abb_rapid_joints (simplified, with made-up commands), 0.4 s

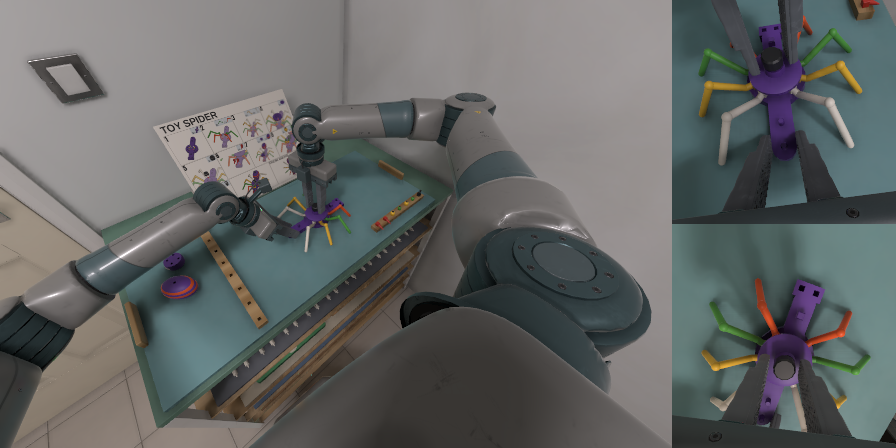R joints 82 57 -87 110 -96 88 129, 560 -331 870, 0 0 -100, -97 -25 0, 36. L joints 69 6 -83 91 71 -60 -4, 554 -231 833, 3 -57 -82, -100 -6 0, 29. Torso joints 666. Base. Head -39 49. Camera 116 -52 1388, 51 -41 -76, -63 -78 0
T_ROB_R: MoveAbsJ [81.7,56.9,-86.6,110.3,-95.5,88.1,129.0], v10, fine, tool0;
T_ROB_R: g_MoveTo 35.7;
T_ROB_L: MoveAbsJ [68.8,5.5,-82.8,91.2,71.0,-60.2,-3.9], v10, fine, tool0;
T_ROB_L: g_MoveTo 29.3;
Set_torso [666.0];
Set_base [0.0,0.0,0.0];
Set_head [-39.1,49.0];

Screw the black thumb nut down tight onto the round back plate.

T_ROB_R: MoveAbsJ [82.9,56.9,-88.1,110.5,-95.3,87.4,70.2], v20, fine, tool0;
T_ROB_L: MoveAbsJ [68.8,5.5,-82.8,91.1,71.1,-60.2,-4.0], v10, fine, tool0;
T_ROB_L: g_MoveTo 19.2;
Set_head [-38.9,49.0];
